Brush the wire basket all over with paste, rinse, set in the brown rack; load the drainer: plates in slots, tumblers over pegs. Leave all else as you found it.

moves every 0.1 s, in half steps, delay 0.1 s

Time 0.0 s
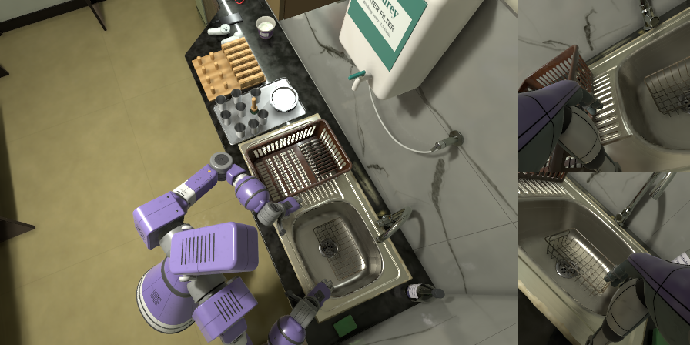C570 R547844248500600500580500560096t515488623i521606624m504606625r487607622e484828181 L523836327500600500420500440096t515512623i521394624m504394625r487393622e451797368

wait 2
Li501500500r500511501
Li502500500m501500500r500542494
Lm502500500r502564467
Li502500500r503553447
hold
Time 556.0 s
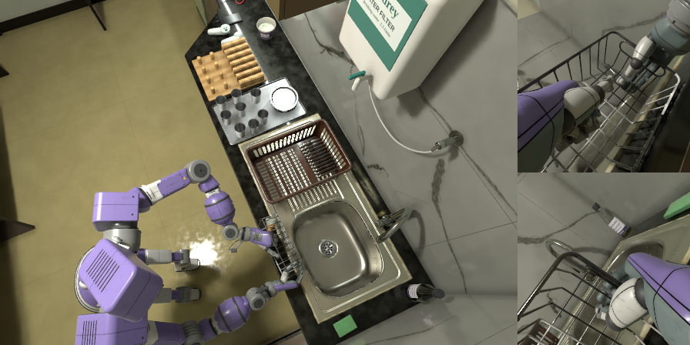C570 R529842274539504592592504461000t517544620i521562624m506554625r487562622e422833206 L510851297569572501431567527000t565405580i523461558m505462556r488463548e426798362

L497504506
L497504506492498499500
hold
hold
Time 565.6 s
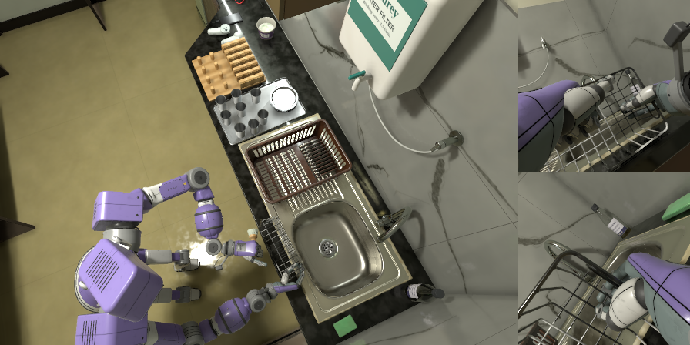C570 R529842273539504592592504461000t516544620i521562624m505554625r487562621e422833205 L493839282572568486430570486000t565405580i523460559m505462556r488464548e423808358

R500474500498500502500m500487493 L485410512472478501500e506490501
R497468494497504508500 L496412517470480500500e506488501
R493468489496510517500 L503414522469480498500e506486501
R486478486493514523500t504517493 L509416527468480498500e504488503
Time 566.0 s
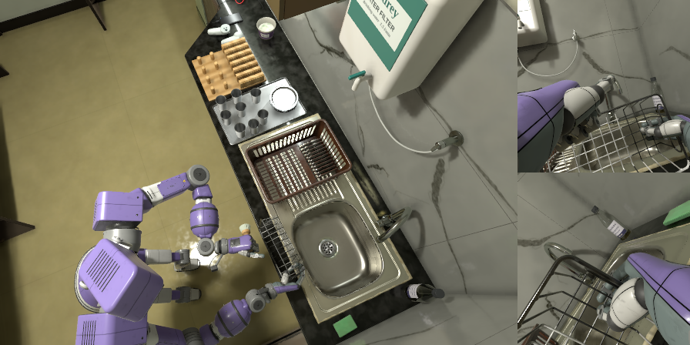C570 R529836272542508590590508457000t513544620i521562624m504554625r487563622e425829197 L491820286574565482434564460000t565405580i523460559m505462556r488464548e424805359

R482488484490516529500 L514414531468482498500e496506500
R482496484488516534500e518468468 L516422534467484496500e483528496
R482498486488516534500e518474482 L517428538467486494500e478540489
R482500488490516533500e519474490 L519432542467486492500e480538486
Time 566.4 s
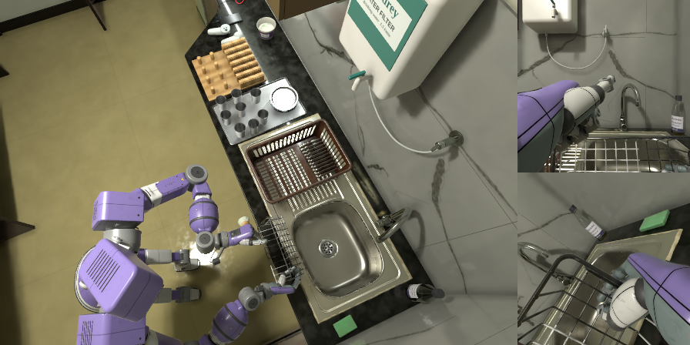C570 R525835268549527583580524445000t514544621i521562624m504554625r487563622e429822189 L495802293578558476442552438000t565405580i523460559m505462556r488464548e421810358

R482502488492516535500e520476496 L520438546467486490500e485530490
R480500488492516535500e520480502 L518444550466488488500e483526492
R479504491494516535500e519484508 L514454551466488486500e479528493
R479504493494516535500e520486512 L509460553468488484500e478522501
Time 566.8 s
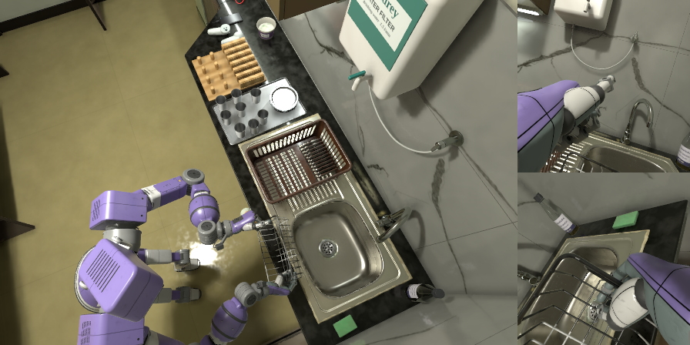C570 R521837265550544575564539434000t514544621i521562624m504554625r487562622e433817189 L499789303584545470452538421000t565405580i523460559m505462556r488464548e417816356

R479504493496516535500e520486518 L505468556468490484500
R479506493496516535500e519488520 L501480556468490482500
R481506494498516534500e519490522 L495488557469490480500
R479510496498516534500e517492524 L489500558471490479500
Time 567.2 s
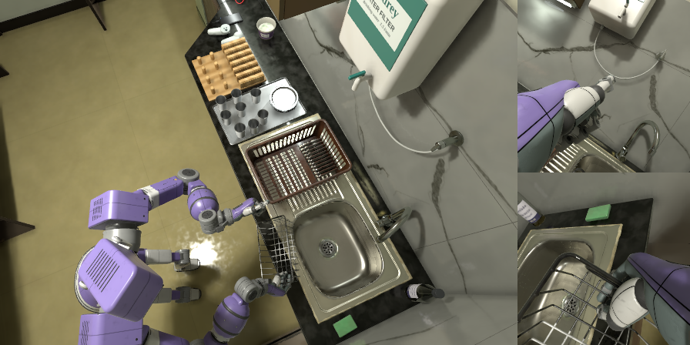C570 R516839263545559567544551426000t515544621i521562624m504554625r487562622e437815193 L499784315591525468462523411000t565405580i523460559m505462556r488464548e410819360

R477510497500518534500e517492526 L481508559471490477500
R478510499502518534500t504516493m501486493e515492526 L475516558473492475500
R478514499502516536500 L471524556475492475500
R478512501502516536500 L473520544479492480500
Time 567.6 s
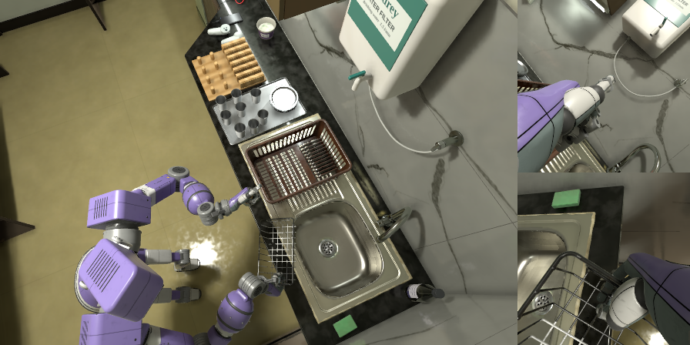C570 R511842263537569562520560422000t516544621i520563624m502554625r486562621e440813199 L495786328595503470470510405000t565405580i523460559m505462556r488464548e396824365

R478518503504518536500t503516492m503485491 L480516531484494486500
R480530504508516533500 L490508515
R480542504510516531500
R482548504511514527500t500516492m498489495
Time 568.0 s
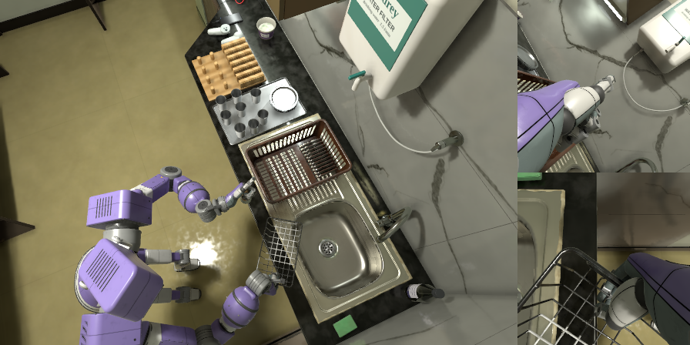C570 R506848264526574561494565424000t518545620i521562624m507554624r487561621e441814205 L492788332596495473473505404000t565405580i523460559m505462556r488464548e390826365

R486550504509510521500
R492536503505506511500 L500500500
R498520500t500515493m501486493r501496499
R500510500
